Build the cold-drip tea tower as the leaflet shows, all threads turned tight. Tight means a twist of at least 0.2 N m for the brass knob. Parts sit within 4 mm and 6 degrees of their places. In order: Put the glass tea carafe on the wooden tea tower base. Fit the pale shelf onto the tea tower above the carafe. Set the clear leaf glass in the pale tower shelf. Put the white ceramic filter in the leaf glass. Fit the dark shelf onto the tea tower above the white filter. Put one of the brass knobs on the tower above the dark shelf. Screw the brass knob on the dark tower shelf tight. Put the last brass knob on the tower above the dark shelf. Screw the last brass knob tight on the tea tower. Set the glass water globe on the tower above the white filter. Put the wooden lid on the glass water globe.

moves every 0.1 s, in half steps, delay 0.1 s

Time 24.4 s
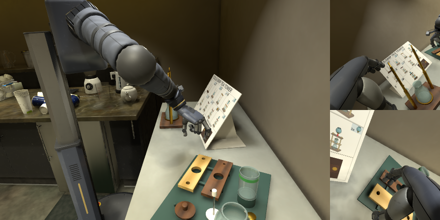C522 R524603427500600500591500460069t515505625i524589625m506589625r490540566l479539560e481518368 L464548575539583460425554539096t515512623i521394624m504394625r487393622l472396602e355542588

R487532406499514498500
R490540426500512500500e490480487
R493544449500508500500
R499530476
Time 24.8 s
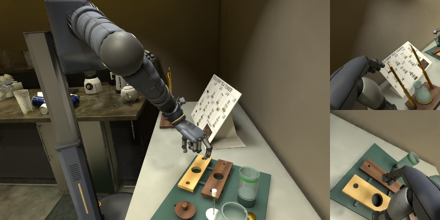C522 R521610407500600500587500451069t515505625i524589625m506589625r490540566l479539560e476511363 L464548575539583460425554539096t515512623i521394624m504394625r487393622l472396602e355542588

hold
R500502500
hold
R500504500
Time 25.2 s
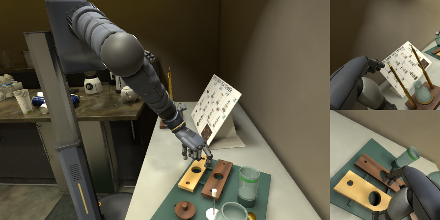C522 R521614404501600500586499449069t515505625i524589625m506589625r490540566l479539560e476511363 L465548575539583460425554539096t515512623i521394624m504394625r487393622l472396602e355542588

R502518499498500501500
R502534499
R502540499
R500538500
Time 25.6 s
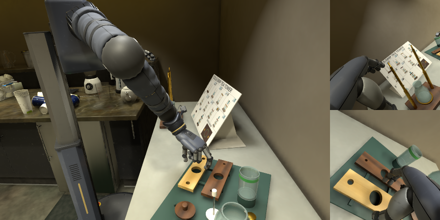C522 R521617404500600499586499449069t515505625i524589625m506589625r490540566l479539560e476514364 L464548575539583460425554539096t515512623i521394624m504394625r487393622l472396602e355542588

R498534501
R500530500
R500520500
hold
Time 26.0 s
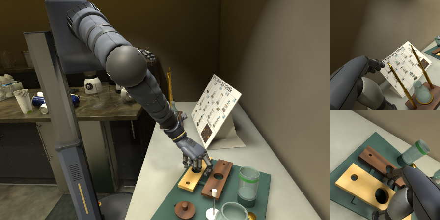C522 R521624404500600499586499449069t515505625i524589625m506589625r490540566l479539560e477519366 L464548575539583460425554539096t515512623i521394624m504394625r487393622l472396602e355542588

hold
Rt500504500i500495500m500496500
Rt500505500i500494500m500495500
Ri500494500m500495500
